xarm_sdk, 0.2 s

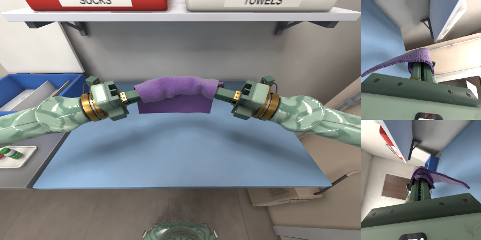R 484 -86 1023, 43 90 1, 43 -20 -88, 3. L 480 85 1022, 42 -91 0, -42 -20 89, 4. Base. Head 0 50. Camera 206 0 1230, 64 0 -77, 0 -100 0
right.set_servo_cartesian([484.0, -85.6, 1022.8, -89.7, -28.0, -25.6])
right.set_gripper_position(27)
left.set_servo_cartesian([480.1, 84.7, 1022.2, 90.2, -27.5, 24.8])
left.set_gripper_position(32)
base.move(0.0, 0.0, 0.0)
head.move(0.0, 50.0)

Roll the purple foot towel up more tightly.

right.set_servo_cartesian([484.5, -85.6, 1023.3, -89.9, -35.8, -25.5])
right.set_gripper_position(0)
left.set_servo_cartesian([479.7, 84.7, 1022.6, 89.7, -35.6, 25.1])
left.set_gripper_position(0)
base.move(0.1, 0.0, 0.0)
